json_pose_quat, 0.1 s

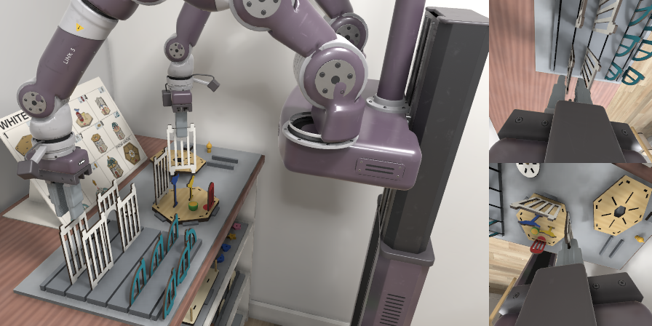R 441 -81 193, 0 0 -100, 49 -87 0, 3. L 502 313 180, -3 0 -100, -100 0 3, 20. Base. Camera 29 847 625, 22 -86 -46, -96 -27 4
{"right": {"position": [0.441, -0.081, 0.193], "rotation": [0.001, 0.967, 0.256, -0.001], "gripper": 0.003}, "left": {"position": [0.502, 0.313, 0.180], "rotation": [0.013, 0.707, -0.707, -0.012], "gripper": 0.020}, "base": [0.000, 0.000, 0.000]}

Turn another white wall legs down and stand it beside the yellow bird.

{"right": {"position": [0.440, -0.076, 0.169], "rotation": [0.001, 0.967, 0.255, 0.004], "gripper": 0.000}, "left": {"position": [0.503, 0.313, 0.179]}}
